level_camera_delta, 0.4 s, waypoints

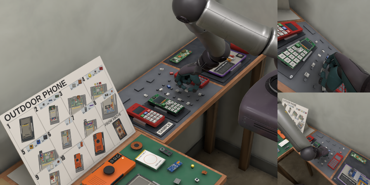R 164 1041 1466, 0 100 0, -82 0 58, 3, tips 18 33 106, 19 59 108, 7 44 69, -10 40 61, -21 40 55. Base. Camera 1071, -1 58 81, 100 2 0

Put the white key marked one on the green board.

R464487456501584500497t500502498i501496498m500500496r500500497l500501497
